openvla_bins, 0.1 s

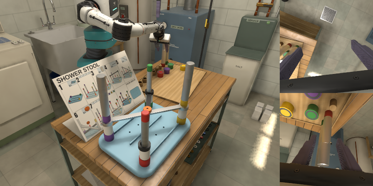R 163 -311 1299, 24 30 92, -93 -21 31, 53. L 148 -636 1465, 1 83 55, 14 -55 83, 128. Base. Camera 618, 0 -83 -55

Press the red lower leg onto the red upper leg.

129 129 131 128 128 128 106 128 128 128 128 128 128 255 128 128 128
